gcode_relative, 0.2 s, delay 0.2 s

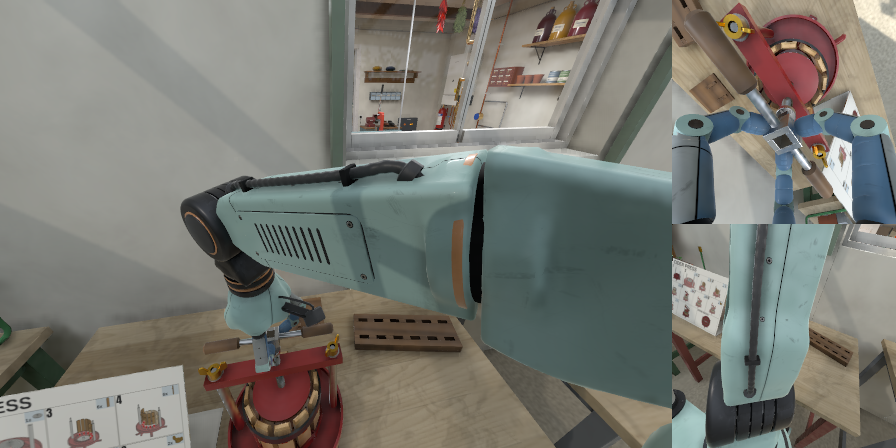R 327 257 320, 8 -2 -100, -48 88 -6, 26, tips 0 -23 132, 17 10 132, -18 10 133. Base. Camera 65 193 693, 85 -16 -50, -18 -98 0

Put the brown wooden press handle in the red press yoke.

G91 G1 X0.1 Y0.3 Z-5.3 A0.0 B0.0 C0.0 S11.7
M100 (index) 0.0 0.2 1.1
M100 (middle) 1.1 1.2 0.0
